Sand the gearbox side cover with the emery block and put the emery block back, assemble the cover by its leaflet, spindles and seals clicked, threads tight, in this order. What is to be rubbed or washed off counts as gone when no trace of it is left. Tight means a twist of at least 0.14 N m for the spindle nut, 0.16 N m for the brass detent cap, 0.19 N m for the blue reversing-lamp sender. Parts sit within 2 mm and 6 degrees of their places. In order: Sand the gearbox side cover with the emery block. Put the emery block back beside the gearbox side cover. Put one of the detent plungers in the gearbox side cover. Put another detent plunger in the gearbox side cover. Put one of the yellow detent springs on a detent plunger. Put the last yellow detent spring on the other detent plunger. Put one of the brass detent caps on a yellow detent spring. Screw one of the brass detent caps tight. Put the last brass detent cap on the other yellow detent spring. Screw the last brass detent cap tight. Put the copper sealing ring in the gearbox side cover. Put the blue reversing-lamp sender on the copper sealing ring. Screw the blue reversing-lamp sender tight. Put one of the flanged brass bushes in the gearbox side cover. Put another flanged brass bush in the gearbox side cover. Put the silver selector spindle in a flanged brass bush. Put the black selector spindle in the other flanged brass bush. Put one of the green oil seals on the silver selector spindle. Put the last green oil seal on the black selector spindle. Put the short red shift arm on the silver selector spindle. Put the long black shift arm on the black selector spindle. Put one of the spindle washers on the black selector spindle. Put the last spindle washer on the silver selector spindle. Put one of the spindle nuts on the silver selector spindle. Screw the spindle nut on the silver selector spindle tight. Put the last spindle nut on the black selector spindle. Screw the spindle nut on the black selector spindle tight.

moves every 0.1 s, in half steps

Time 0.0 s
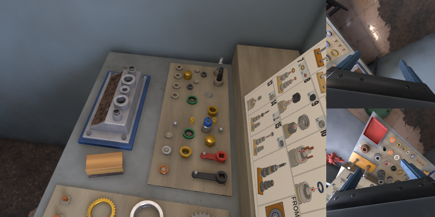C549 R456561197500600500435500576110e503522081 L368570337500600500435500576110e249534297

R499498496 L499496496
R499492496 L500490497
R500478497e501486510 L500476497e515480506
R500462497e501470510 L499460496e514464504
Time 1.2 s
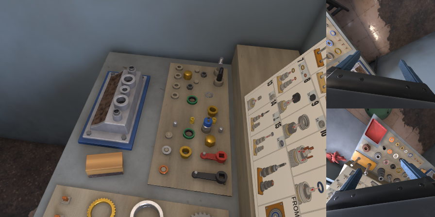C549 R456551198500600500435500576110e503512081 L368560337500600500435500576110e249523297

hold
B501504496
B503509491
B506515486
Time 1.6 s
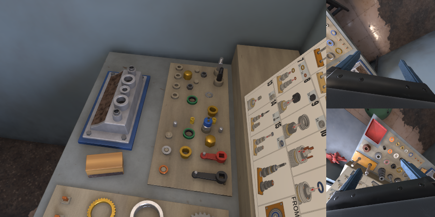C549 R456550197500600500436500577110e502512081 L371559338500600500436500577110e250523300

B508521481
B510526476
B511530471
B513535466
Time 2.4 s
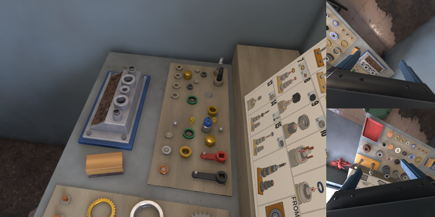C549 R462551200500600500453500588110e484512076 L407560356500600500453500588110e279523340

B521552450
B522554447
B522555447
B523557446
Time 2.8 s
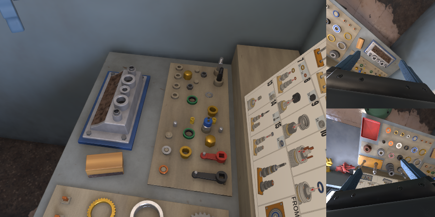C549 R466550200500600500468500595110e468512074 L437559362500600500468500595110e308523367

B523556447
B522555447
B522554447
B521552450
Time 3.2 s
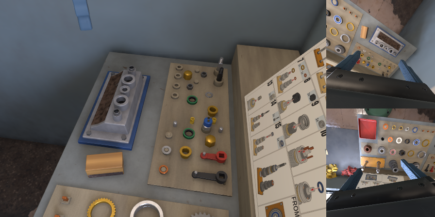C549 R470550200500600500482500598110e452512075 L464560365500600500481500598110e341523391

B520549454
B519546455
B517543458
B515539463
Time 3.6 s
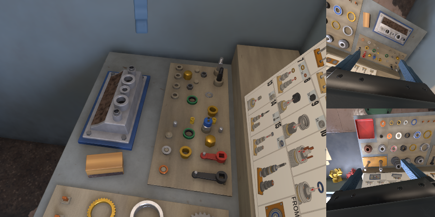C549 R475551200500600500496500600110e439512078 L493560364500600500496500600110e372523406

B513533468
B511530471
B509524477
B507518482
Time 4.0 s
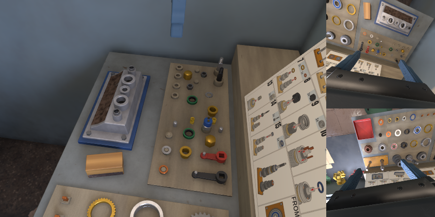C549 R476550199500600500504500600110e431512081 L508560361500600500504500600110e392523413

B505513488
B502508493
hold
hold
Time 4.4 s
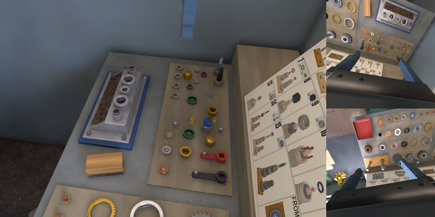C549 R477550199500600500506500600110e429512082 L511560360500600500506500600110e398523415

hold
hold
hold
hold
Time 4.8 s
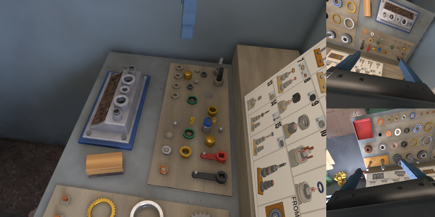C549 R477551199500600500506500600110e429512083 L511560360500600500506500600110e398523415

hold
hold
hold
hold
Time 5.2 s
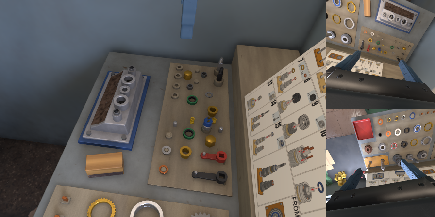C549 R477550199500600500506500600110e429512082 L511560360500600500506500600110e398523415

L484518490500498500460
L469542482500496500460
L454566476500494500460
L444576471500492500460
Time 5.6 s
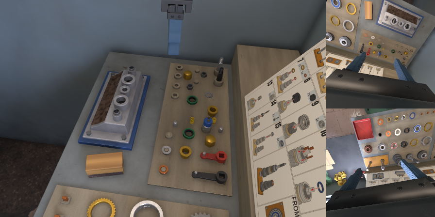C549 R477551199500600500506500600110e429512083 L504571356500600500503500600070e394527417

L440582466500492500476e479524512
L439586465500492500500e482522510
L442582465500492500500e488524507
L440586466500490500500e488528507
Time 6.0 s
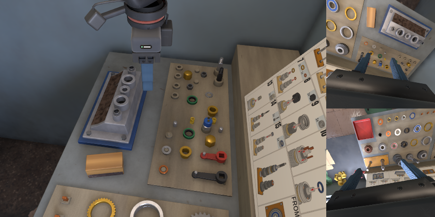C549 R477550199500600500506500600110e429512082 L492590349500600501496499600056e388533421

L442584468500492500500e485520507
L442584468499492498500
L445578468499492498500
L446572470498492501500
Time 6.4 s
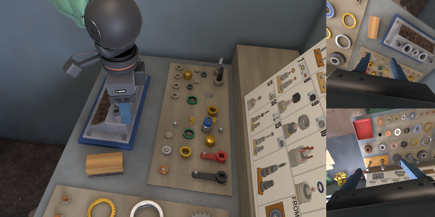C549 R477550199500600500506500600110e429512083 L480609343501600500490500599056e383538423

L459556477
L474534485500496500500
L487514490
hold
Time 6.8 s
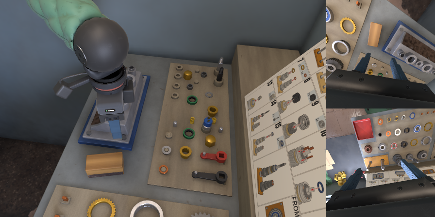C549 R477550199500600500506500600110e429512083 L475616340500600500487500599056e382541423

L499496498
hold
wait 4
L496494498
L495492497
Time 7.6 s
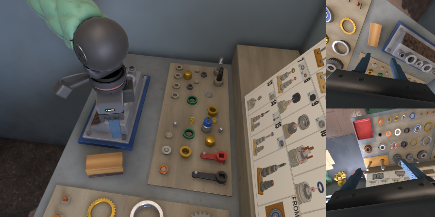C549 R477550199500600500506500600110e429512083 L475615340500600500487500599056e381541423

L497494497
hold
hold
L487514487
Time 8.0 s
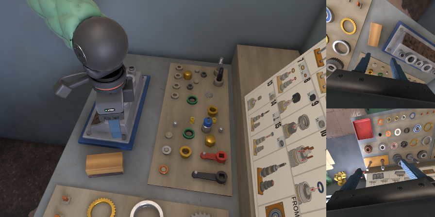C549 R477550199500600500506500600110e429512083 L475615340500600500487500599056e382541423

L474532475
L464550463500502500500e525504492
L458562457e531506490
L465574461e534508487
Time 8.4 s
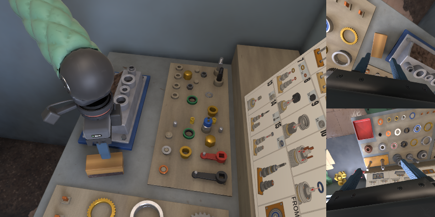C549 R477550199500600500506500600110e429511083 L467628332500600500488500599056e384542423

L477576475e534514490
L488566489e528516490
L493560495e529512488
L497542500e524510491
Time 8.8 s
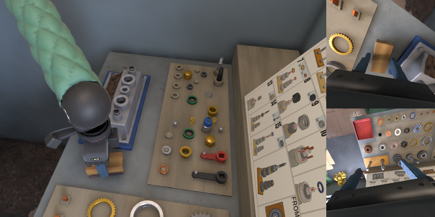C549 R477551199500600500506500600110e430512083 L466643330500600500488500599056e389545421

L499524498e518506493
L497510497e516502494
Le516500494
hold
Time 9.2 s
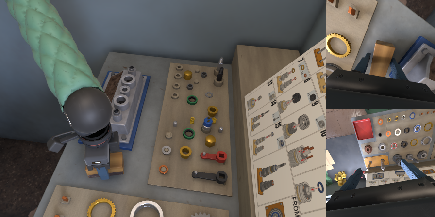C549 R477551199500600500506500600110e429512083 L466645330500600500488500599056e390545420

hold
L497496500500500500460
L497498500500500500460
L499498498500500500460
L499496498500500500460
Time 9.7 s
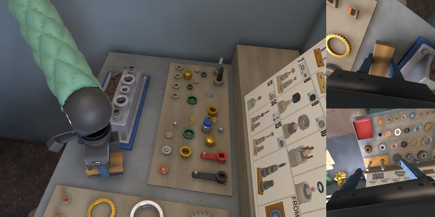C549 R477550199500600500506500600110e429512083 L466645330500600500488500599043e390545421

L499496498500500500490
L499496498500500500490
L499494498502502499490
L499478498500510497500
L499458498499518493500
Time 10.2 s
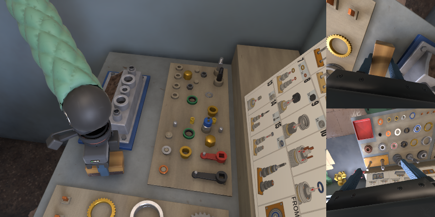C549 R477551199500600500506500600110e429512083 L466643330501600500493500600043e389545421

L497440500499526490500
L497432503499530490500
L492444506501534489500
L489460512503534487500
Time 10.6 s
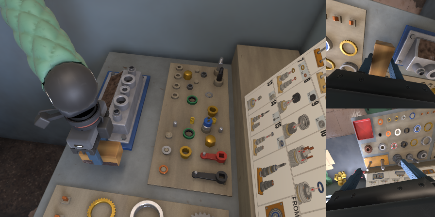C549 R477550199500600500506500600110e429512083 L465631331510600499517500599043e380544424

L484472516503534487500
L481484518504534489500
L478490521504534489500
L477492522504534486500
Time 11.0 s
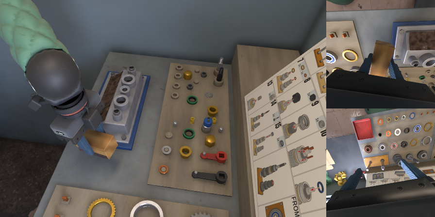C549 R477550199500600500506500600110e430512083 L461628336518598497541495591043e369546427

L475492523505534488500
L475492523505534488500
L480494522507534486500
L481496521507534486500
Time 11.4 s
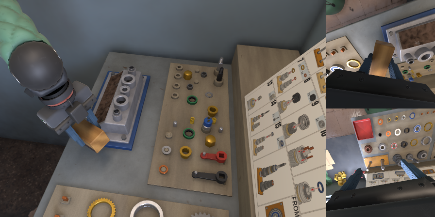C549 R477550199500600500506500600110e429512083 L457628340526597496560487579043e355548429

L485496523510534487500
L485498523510534487500
L487498522510532487500e457512499
L490498522510532487500e460512499
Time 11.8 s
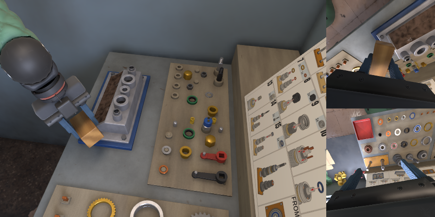C549 R477550199500600500506500600110e430512083 L454628346535594495577474558043e342550429

L492498522511532485500e460510499
L494500521511532485500e465508498
L494500521513532487500
L495500522514532486500
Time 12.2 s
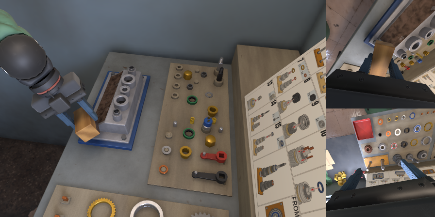C549 R477550199500600500506500600110e430512083 L453629351543590494586462534043e332552429

L494500521514530486500
L494500521514530486500
L494498521516530484500
L495498522517530486500e471506496
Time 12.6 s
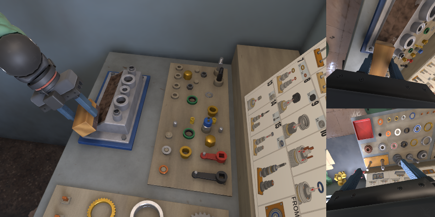C549 R477550199500600500506500600110e430512083 L452629356551586493586450509043e323552428

L497502521517530486500
L501508520515528487500
L507518512511518491500
L515524503506510495500
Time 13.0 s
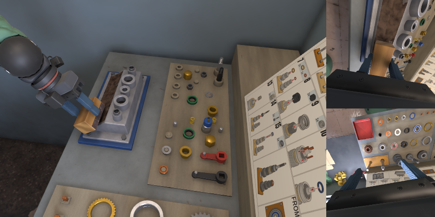C549 R477550199500600500506500600110e430512083 L454633360556582492582443490043e319553427

L514520498503504497500
L510512497
L503506497
hold
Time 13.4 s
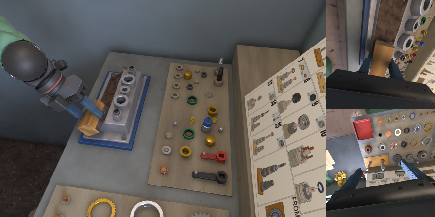C549 R476550199500600500506500600110e430512083 L455635360557582492581443488043e322552428

hold
hold
L506506523
L511504551e489502499
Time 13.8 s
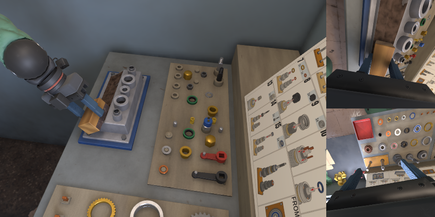C549 R477551199500600500506500600110e430512083 L456635363556582492581443488043e321552428

L515506584e479504497
L519506607e479498497
L520506614e487494497
L521504613e494492500
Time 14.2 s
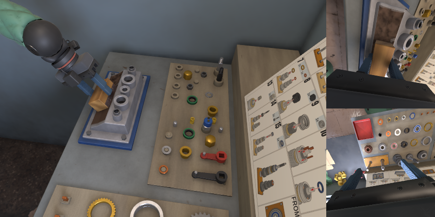C549 R476550199500600500506500600110e430512083 L459635384556582491581443488043e314551426

L521506615e498490501
L520506611e507492502
L517506592e513498503
L514504564e518500503
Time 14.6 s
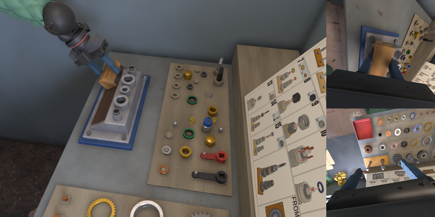C549 R477550199500600500506500600110e430512083 L462635404556582491581443488043e312550426

L506506513e514498504
L499506462e514500504
L492506416e517502504
L490504391e525502505
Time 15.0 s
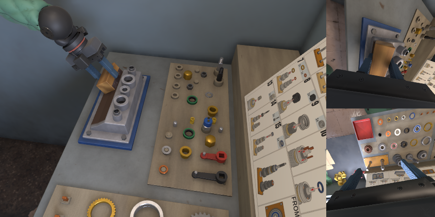C549 R477550199500600500506500600110e430512083 L460635396557582492581443488043e312550426

L486504381e531506506
L486504381e535506507
L485506379e545510507
L489504387e550506510
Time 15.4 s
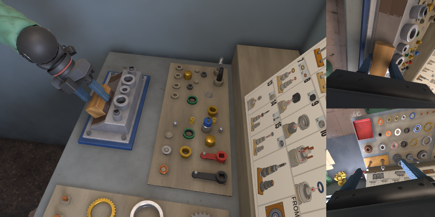C549 R477550199500600500506500600110e430512083 L457635375557582492581443488043e316552427

L489506402
L493506430
L500504482
L509504532
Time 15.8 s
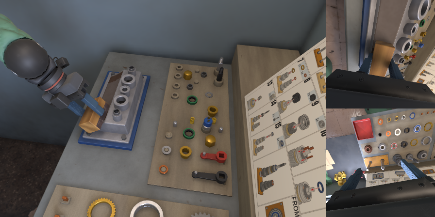C549 R477551199500600500506500600110e430512083 L456635363557582492581443488043e321552428

L515506577e483496499
L518506602e479500497
L520506614e485496497
L521506618e489494499
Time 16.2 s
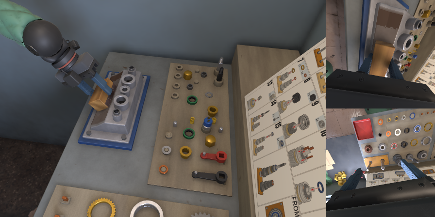C549 R476550199500600500506500600110e430512083 L459635384557582492581443488043e314551426

L520506614e500494500
L520506611e504496502
L518504590e513498503
L514506564
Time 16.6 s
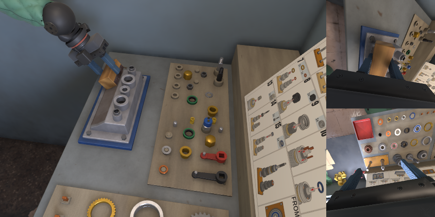C549 R477550199500600500506500600110e430512083 L462635406557582491581443488043e312550426

L505506512
L498506460
L492506416e517502504
L490504391e522508505
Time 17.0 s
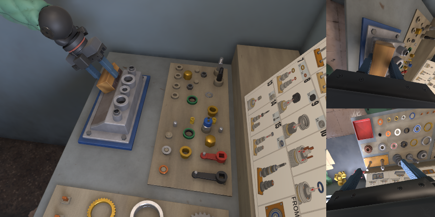C549 R477550199500600500506500600110e430512083 L460635397557582492581443488043e312550426

L488504380e534506506
L487504378e538504508
L483506381e545506507
L486506387e552504509
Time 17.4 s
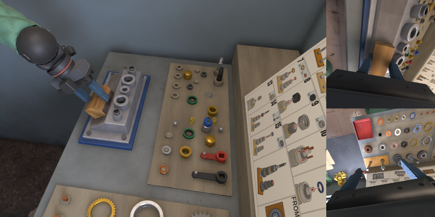C549 R477550199500600500506500600110e430512083 L457635372557582492581443488043e316551427

L490506407e552502509
L493504430e543502508
L502504480e524504504
L508506535
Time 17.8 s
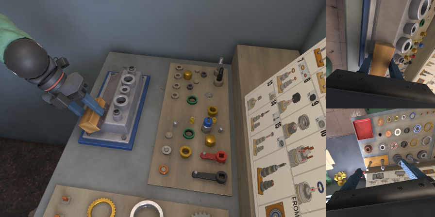C549 R477551199500600500506500600110e430512083 L456635362557582492581443488043e321552428

L513506578
L518506602e480490498
L520506614e485496497
L521506615e492494499
